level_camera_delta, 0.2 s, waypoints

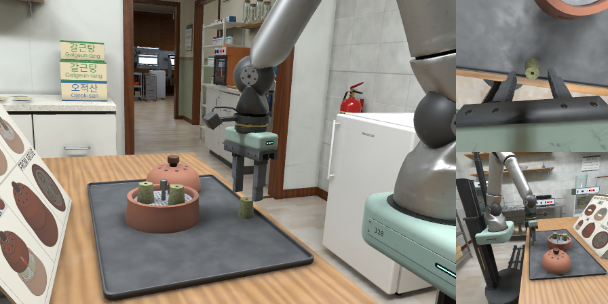R 50 239 720, 0 100 0, -58 0 81, 52. Camera 298, 1 22 98, 100 -5 0

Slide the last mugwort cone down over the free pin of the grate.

R500521500
